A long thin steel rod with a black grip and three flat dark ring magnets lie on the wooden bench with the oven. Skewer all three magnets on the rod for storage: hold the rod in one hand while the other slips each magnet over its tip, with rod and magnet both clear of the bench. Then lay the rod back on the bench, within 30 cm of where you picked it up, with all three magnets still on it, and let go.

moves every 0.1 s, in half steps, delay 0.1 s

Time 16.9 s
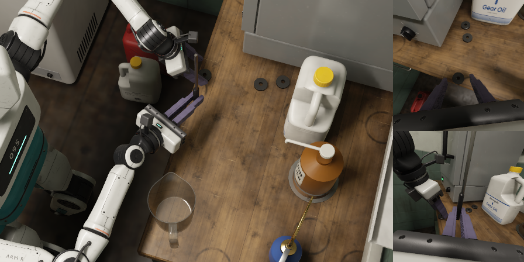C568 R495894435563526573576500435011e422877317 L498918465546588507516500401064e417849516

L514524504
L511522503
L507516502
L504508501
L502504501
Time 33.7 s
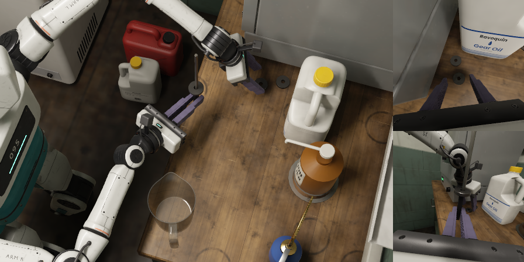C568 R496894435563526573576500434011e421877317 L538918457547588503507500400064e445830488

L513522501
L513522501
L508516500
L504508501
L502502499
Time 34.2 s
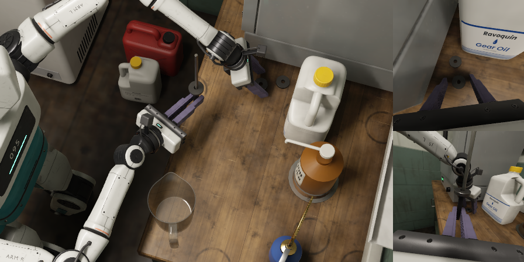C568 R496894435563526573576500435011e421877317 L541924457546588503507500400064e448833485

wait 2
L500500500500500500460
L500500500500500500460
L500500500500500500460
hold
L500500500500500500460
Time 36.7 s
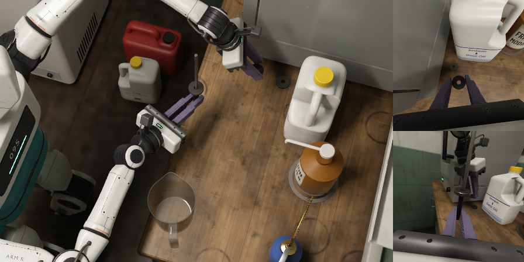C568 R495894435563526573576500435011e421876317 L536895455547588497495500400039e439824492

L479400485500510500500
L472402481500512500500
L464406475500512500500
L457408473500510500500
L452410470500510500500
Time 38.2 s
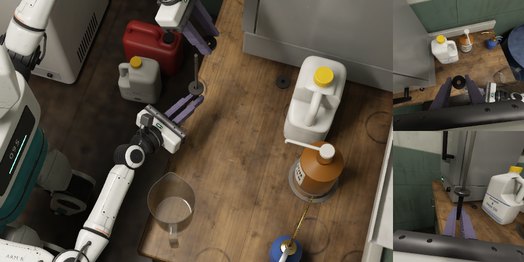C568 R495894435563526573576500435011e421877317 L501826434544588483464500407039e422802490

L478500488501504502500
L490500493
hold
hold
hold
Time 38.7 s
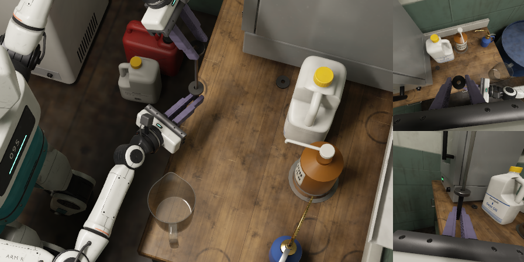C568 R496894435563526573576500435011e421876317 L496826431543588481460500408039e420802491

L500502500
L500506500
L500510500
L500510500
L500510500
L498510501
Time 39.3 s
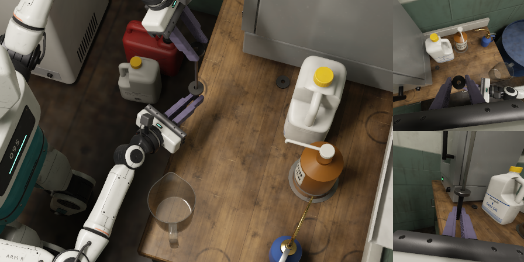C568 R496894435563526573576500435011e421876317 L496828431543588481460500408039e420802492

L498510501
L500508500
L500510500
L500512500
L500510500
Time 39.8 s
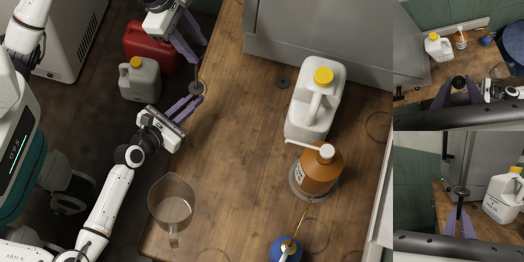C568 R496894435563526573576500435011e421876317 L496830431543588481460500408039e420803493

L500508500
L500510500
L500510500
L500510500
L500510500
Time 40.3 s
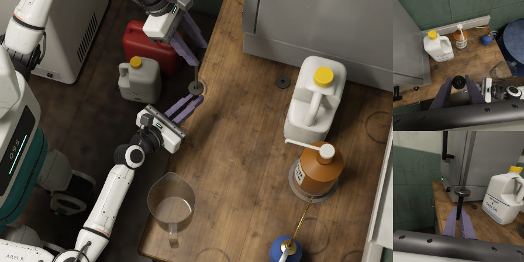C568 R496894435563526573576500435011e421876317 L496833431543588481460500408039e420805494

L500510500
L498510501
L498508501
L500502500
hold
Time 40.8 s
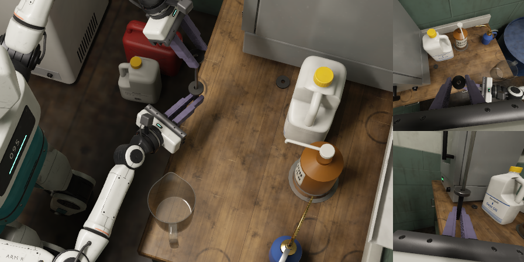C568 R496894435563526573576500435011e421876317 L496836432543588481460500408039e420806495

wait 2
L500508500
L499520498
R500500500 L500538500
L498552501
L498566501
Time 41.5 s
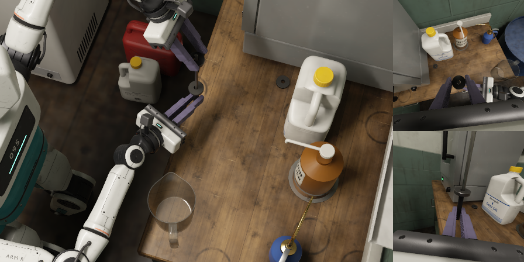C568 R495894435563526573576500435011e421876317 L496840431543588482461500408039e420807497

L498576501e505538526
L498580501
L498578501
L498572501
L500566500
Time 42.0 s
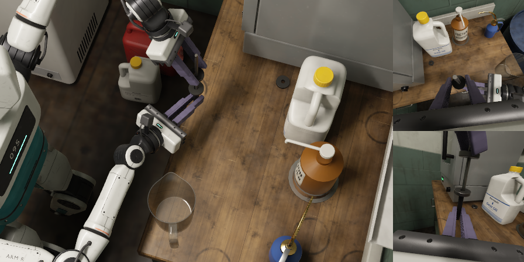C568 R496894435563526573576500435011e422877317 L495861432543588481461500408039e421816503

L500552500
L500538500
L498522501
L498512501500500500525
hold
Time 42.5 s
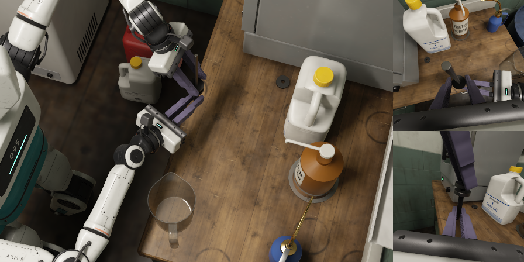C568 R496894435563526573576500435011e422877317 L495873432543588481461500408039e422821505

L500502500
hold
hold
hold
hold
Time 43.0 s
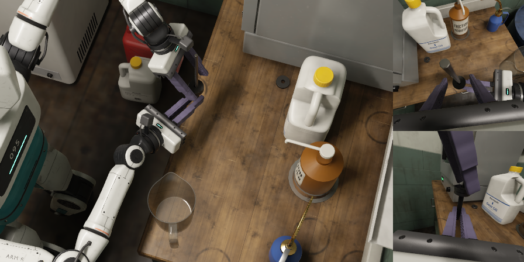C568 R496894435563526573576500435011e422877317 L495874432543588481460500408064e422821505

hold
L492496502
L485490506
L475484513
L469478521499498498500
L477482538499496496500
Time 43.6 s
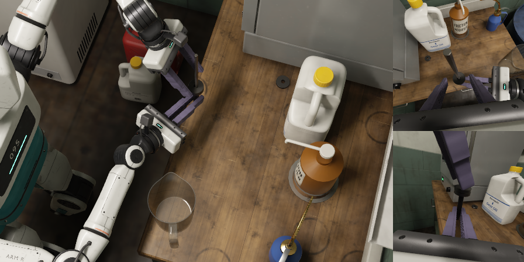C568 R496894435563526573576500435011e422877317 L491872434543588481461500408064e420822507

L492490554499492496500
L516502570500488494500
L533512580502484491500
L543518588499482490500
L548522588499482490489
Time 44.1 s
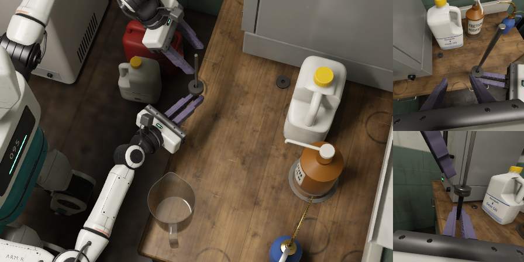C568 R496894435563526573576500435011e422877317 L495871451551585485470501404064e414835515

L552528575501482489500
L557534557501482487500
L563544532501482487500
L567554510501482487500e516478491
L573560492499482488500e532456481
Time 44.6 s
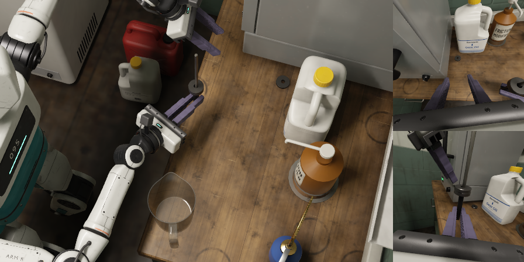C568 R496894435563526573576500434011e422877317 L511881466561579494487502401053e413847518

L574564483499482488500
L575564479499482488500
L575564477499482488500
L575564477499484488500
L573566477499486488500
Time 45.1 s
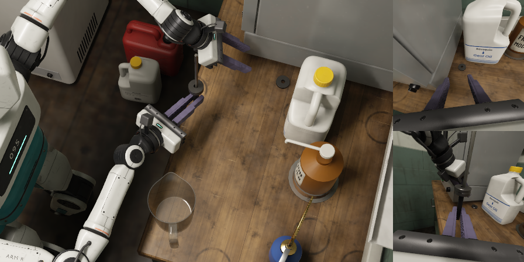C568 R496894435563526573576500434011e421877317 L531898462569573505504502400053e426832507

L569564481499486488500
L566562484497488490500e566504434
L557552490498494494500e555506439
L546540495499498496500e543504446
L531528498e527502463
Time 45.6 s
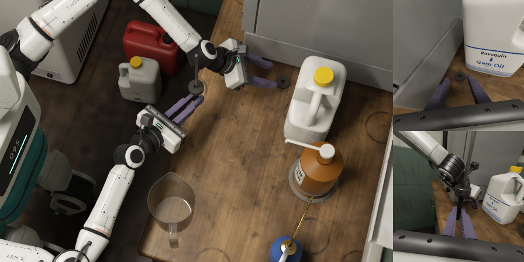C568 R496894435563526573576500434011e421877317 L548914458573567511515501401053e444831489

L518516499e515506481
L508508500e507506494
hold
L499500498500500500500
hold
hold
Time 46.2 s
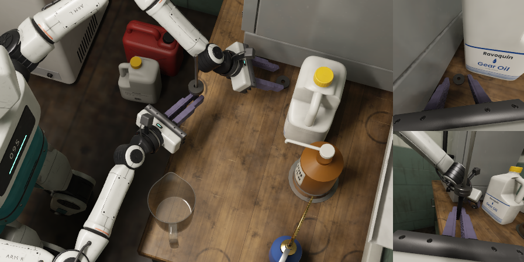C568 R496894435563526573576500435011e421877317 L552918458574567511515500401053e448832484

L504504499
L511508501
L518512503
L520516505
L520520505
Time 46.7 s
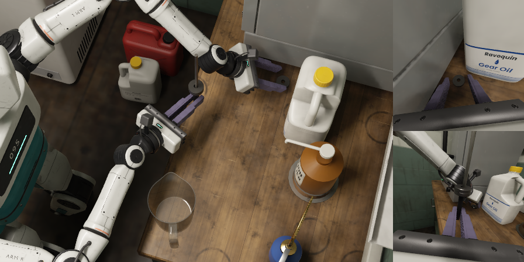C568 R496894435563526573576500434011e421877317 L554920459573567511515500401053e450833482

L519518503
L513510503e511502480
L507504502e507492481
Le504496491
hold
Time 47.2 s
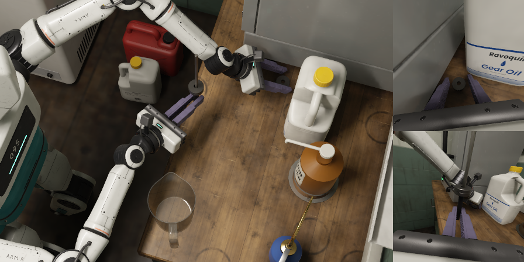C568 R496894435563526573576500435011e422877317 L558923459573567511515500401053e453834477

L500502500
L500500500500500500460
L500500500500500500460
L500500500500500500460
hold
L500500500500500500460
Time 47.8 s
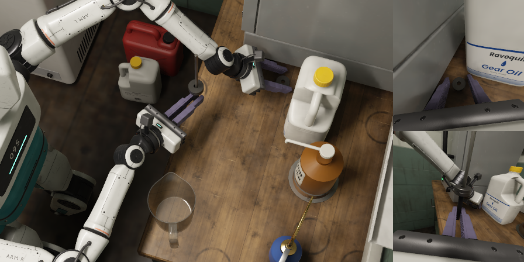C568 R496894435563526573576500435011e422877317 L558923459573567511515500401041e453835477

hold
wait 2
L494494500
L488486501
L480470502
L476454503
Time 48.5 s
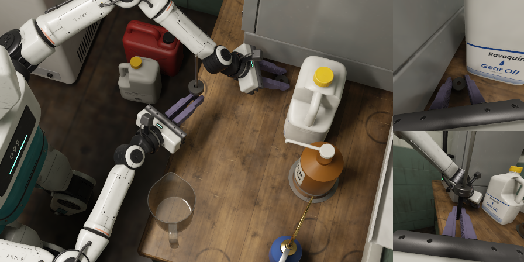C568 R496894435563526573576500435011e422877317 L557921459574567511515500401038e452833478

L475434501500502500500
L479416498500506500500
L484402494500508500500e460448522
L489394491501508502500e461452517
L493392490501508502500e463458515
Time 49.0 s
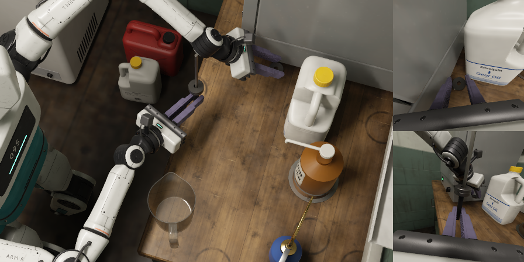C568 R496894435563526573576500435011e422877317 L551900459574567507510500401038e443822485

L495390489500508500500
L495390491500508500500
L493390490500510500500
L486394487500510500500
L479398485500510500500
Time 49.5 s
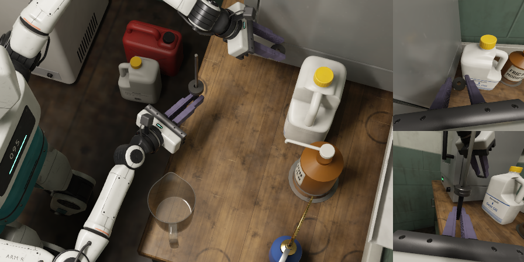C568 R496894435563526573576500435011e421877317 L549870456574567501502500400038e433812489

L464408481500512500500
L447420475500514500500
L430430472500516500500
L419434469500518500500e449502539
L414438466500518500500e452506536
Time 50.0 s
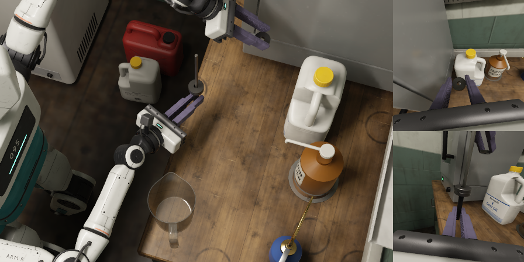C568 R496894435563526573576500435011e421877317 L535847450574567492489500401038e423808495

L414440466500516500500e454506529
L414440466500516500500
L416442466501518502500
L420450460501518502500
L425464457499518502500
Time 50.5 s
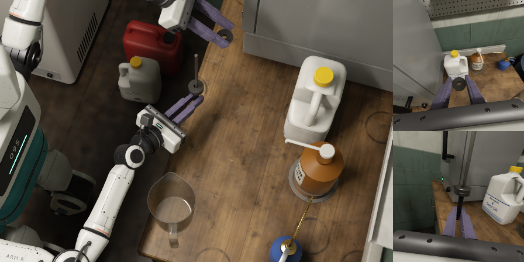C568 R495894435563526573576500435011e422877317 L511831442572567480472500404038e410809503

L438478455500516500500
L453490457500514500500
L470498467501510502500
L481500478500506500500
hold
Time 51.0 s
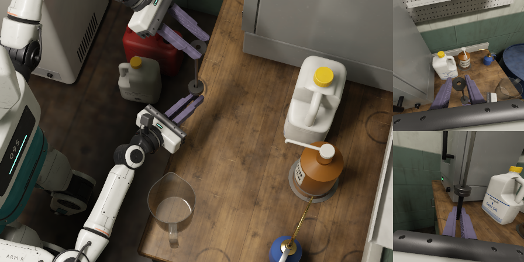C568 R496894435563526573576500434011e422877317 L497826432568567471461500408038e406809505

L497500497
hold
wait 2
L501504502
L501508502
L500508500
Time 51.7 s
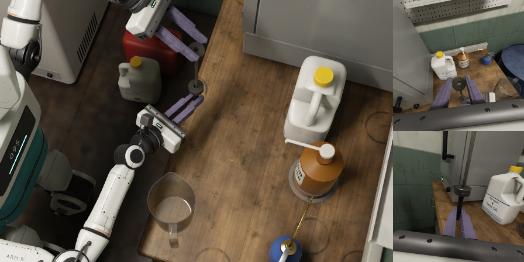C568 R496894435563526573576500435011e422877317 L496827431568567471460500408038e406809505

L500508500
L500508500
L500510500
L500510500
L500508500
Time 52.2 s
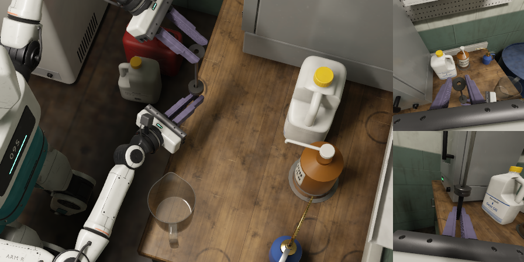C568 R496894435563526573576500435011e422877317 L497830431568567471460500408038e406810506

L500508500
L500510500
L498510501
L498508501
L500508500
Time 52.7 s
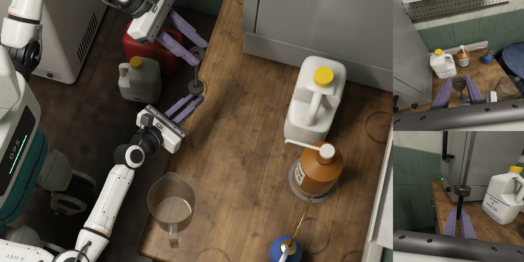C568 R496894435563526573576500435011e422877317 L497832431568567471460500408038e406812507

L499510498
L499510498
L500508500
hold
L500502500
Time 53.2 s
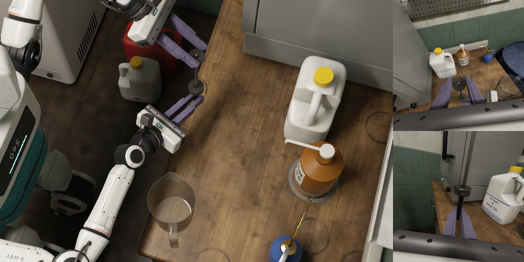C568 R496894435563526573576500435011e422877317 L497835431568567471461500408038e406812508

hold
hold
L498508501
L498518501
L500536500
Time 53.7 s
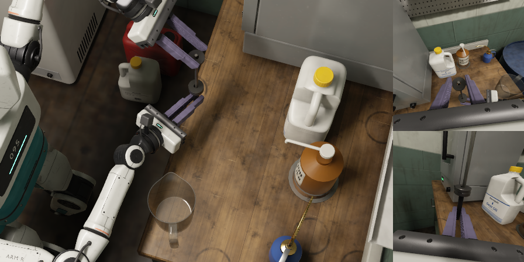C568 R496894435563526573576500435011e422877317 L496836431568567471461500408038e406813508

L500550500
L498564501
L496572501
L496576501
L498576501
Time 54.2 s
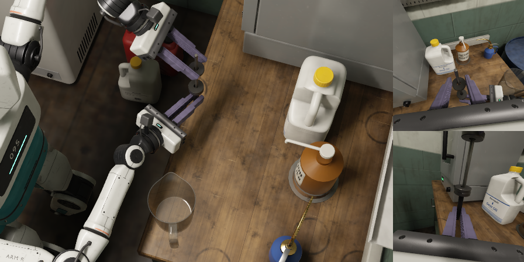C568 R496894435563526573576500435011e422877317 L496852432569567471461500408038e408820512

L498570501501500502500
L498562499e512540513
L498550501e511534509
L500536500
L500522500
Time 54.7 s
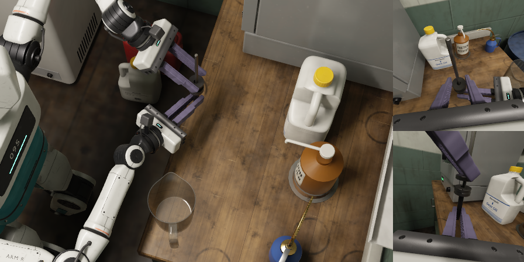C568 R496894435563526573576500435011e422877317 L496869432568567471461500408038e411831515

L500512500500500500526
hold
hold
hold
hold
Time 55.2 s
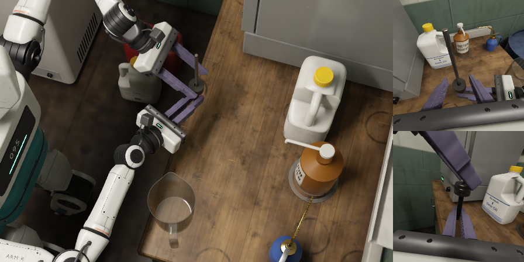C568 R496894435563527573576500434011e422876317 L496871432568567471461500408064e411832515

hold
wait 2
R500498500501500502500 L502496499500498500500
R500500500500500506500 L504492501499492498500
R500500500499500513500 L511488501499486496500
R498500501501500518500 L517482501499480496500
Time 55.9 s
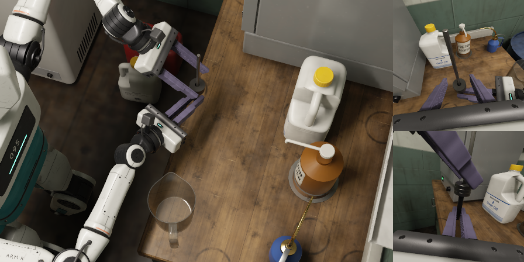C568 R496894435562529573575503434011e422875317 L497870432570566473464500407064e411830515

R498500501502500522500 L523482502499474496500
R498500499501500525500 L527484501498472494480
R499498498501500525500 L530488502498472494500
R500498500500500521500 L528492503498476494500
R500498500500500515500 L521496500499484496500
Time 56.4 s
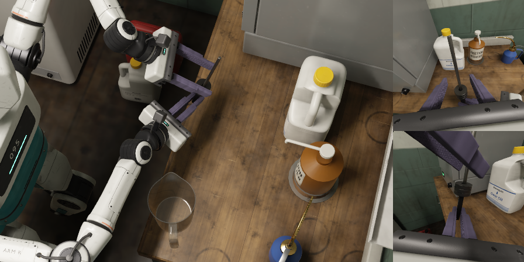C568 R495895435555540573573520434011e425862318 L504866432577563490488500401064e415813504

R498498501500500508500 L515498500499490498500
R500498500501500504500
hold
hold
L500500500500500500460
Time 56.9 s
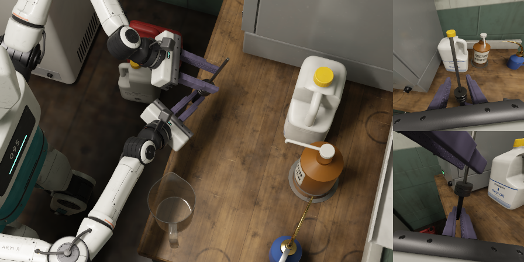C568 R495894435552543573571525434011e425857319 L506866432578562495494500400044e418809499

L500500500500500500460
L500500500500500500476
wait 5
R499500498500500500537
hold
hold
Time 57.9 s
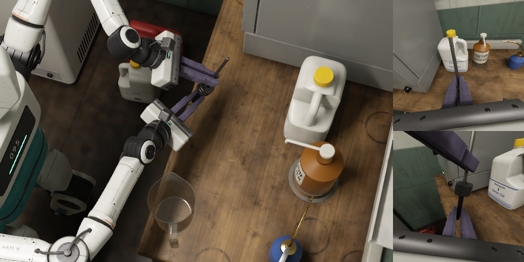C568 R495895435552543573572525435011e425857319 L506866432578562495494499400007e418809499

R500500500
hold
hold
R497498497
R493494490
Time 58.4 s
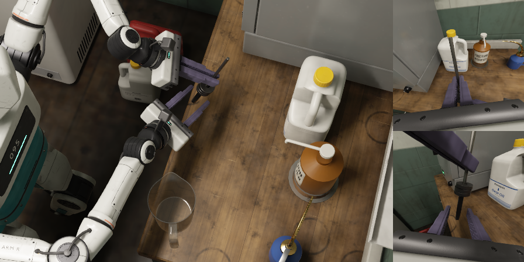C568 R495894435552543573572525435048e425857319 L507866432578562495494500400007e418809499

R486488479
R478482467
R469472455
R461462442
R456456433 L498502501
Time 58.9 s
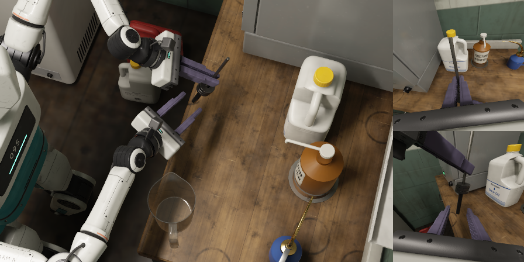C568 R489889426553543573571524434048e423856310 L507866432578562495494500400007e418809499

R453452430 L500506500499496504500
R451452429 L499516498494492510500
R451450429 L501524496492486515500
R454452432 L501534496489482522500
R458458439 L503540495487480527500
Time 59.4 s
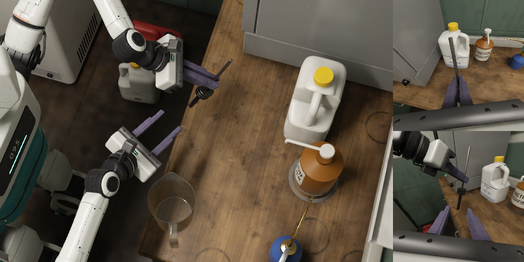C568 R476876408553543573571524434048e414848290 L507871431573569498502495400007e420807497

R466468453 L503544495485478527500
R479478471 L502544493487478527500
R489488484 L500542494487478527500
R496494493 L500542494485478527500
L500542494485478527500
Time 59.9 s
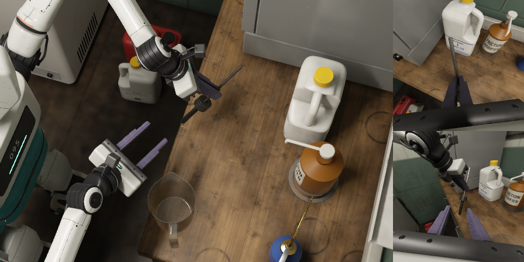C568 R469870398552543573571524434048e406843279 L507883430552585502525487404007e428806488

L500544494487476527500
L502542491487476527500
L502540491485478527500
L500540492485478527500
L500542492485478527500
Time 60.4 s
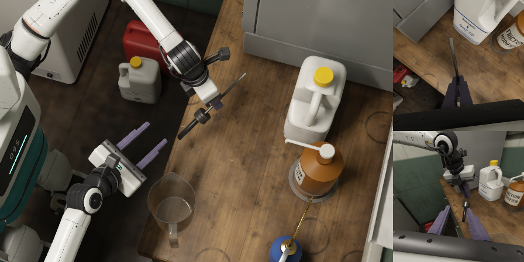C568 R469869398552543573571524434048e405843279 L507895427527596499550485414007e438810481

L499540490485478527500
L501540489485478527500
L501538489487478527500
L499538490487478527500
L501538489486478525500
